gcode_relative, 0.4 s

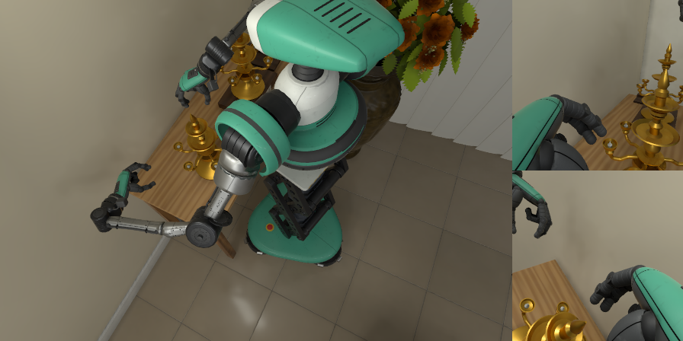R 328 151 1215, 3 4 -100, 73 68 5, 51, tips 15 13 124, 24 80 125, 6 80 125, -10 40 66, -21 39 60. L 349 423 1055, -9 -74 -67, -85 41 -34, 43, tips 15 -17 124, 24 -76 126, 7 -75 126, -10 -40 66, -21 -39 60. Base. Camera -317 461 2022, 36 -28 -89, -74 -67 -9

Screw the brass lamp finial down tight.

T1 G91 G1 X-48.4 Y-11.2 Z48.5 A2.6 B-1.1 C4.2 S51.3
T2 G91 G1 X0.0 Y0.0 Z0.0 A0.0 B0.0 C0.0 S43.3
